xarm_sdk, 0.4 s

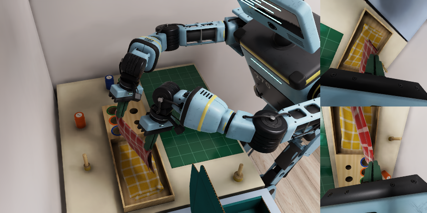R 688 -161 173, 33 4 -94, 93 13 33, 2. L 664 31 178, 33 4 -94, 93 13 34, 2. Base. Camera 973 698 1066, -34 -64 -69, -89 46 1
right.set_servo_cartesian([688.2, -160.6, 172.7, 160.5, 0.6, 97.8])
right.set_gripper_position(18)
left.set_servo_cartesian([664.3, 31.1, 178.4, 160.3, 0.2, 97.7])
left.set_gripper_position(19)
base.move(0.0, 0.0, 0.0)

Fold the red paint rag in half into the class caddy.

right.set_servo_cartesian([704.8, -133.9, 158.3, 148.7, -0.6, 85.3])
right.set_gripper_position(35)
left.set_servo_cartesian([729.0, 57.4, 162.2, 148.2, -1.3, 85.1])
left.set_gripper_position(40)
base.move(0.1, 0.1, 0.0)
